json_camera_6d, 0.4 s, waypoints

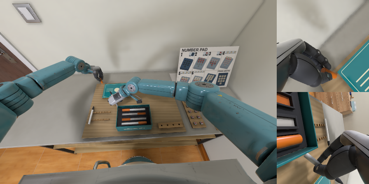R -148 64 623, -23 23 95, -87 39 -30, 0, tips 15 35 124, 16 56 125, 7 45 63. L -278 -95 705, 8 65 76, -10 76 -64, 5, tips 15 -36 124, 24 -55 125, 6 -57 125. Base. Camera 1391, 0 -62 -78
{"right": {"position": [-0.148, 0.064, 0.623], "rotation": [0.438, 0.892, -0.111, -0.870, 0.389, -0.301], "gripper": 0.000, "thumb": [0.015, 0.035, 0.124], "index": [0.016, 0.056, 0.125], "middle": [0.007, 0.045, 0.063]}, "left": {"position": [-0.278, -0.095, 0.705], "rotation": [0.992, 0.026, -0.127, -0.102, 0.760, -0.642], "gripper": 0.005, "thumb": [0.015, -0.036, 0.124], "index": [0.024, -0.055, 0.125], "middle": [0.006, -0.057, 0.125]}, "base": [0.000, 0.000, 0.000]}

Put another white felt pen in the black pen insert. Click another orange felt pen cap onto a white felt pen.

{"right": {"position": [-0.083, 0.025, 0.655], "rotation": [0.543, 0.807, 0.232, -0.735, 0.590, -0.333], "gripper": 0.000, "thumb": [0.016, 0.046, 0.120], "index": [0.018, 0.046, 0.122], "middle": [0.007, 0.045, 0.063]}, "left": {"position": [-0.196, -0.124, 0.631], "rotation": [0.932, -0.202, -0.301, -0.082, 0.690, -0.719], "gripper": 0.000, "thumb": [0.015, -0.047, 0.121], "index": [0.023, -0.051, 0.123], "middle": [0.006, -0.052, 0.122]}, "base": [0.000, 0.000, 0.000]}
